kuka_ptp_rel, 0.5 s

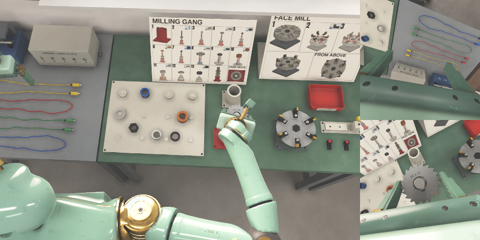R joints 74 112 -68 124 90 -64 -120, 387 -550 273, 58 -21 -78, -35 -94 0, 78. L joints 136 28 -109 85 163 -116 91, 482 156 415, 0 0 -100, 0 100 0, 110. Torso joints 357. Base. Camera 11 -350 1301, 34 0 -94, -5 -100 -1

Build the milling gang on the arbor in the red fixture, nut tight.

R: PTP_REL {A1 -2.66, A2 -1.72, A3 -8.81, A4 -0.39, A5 -13.18, A6 9.93, A7 3.62}
R: GRIP(68.0)
L: PTP_REL {A1 -0.08, A2 -0.11, A3 -0.01, A4 -0.18, A5 0.00, A6 -0.03, A7 -0.05}
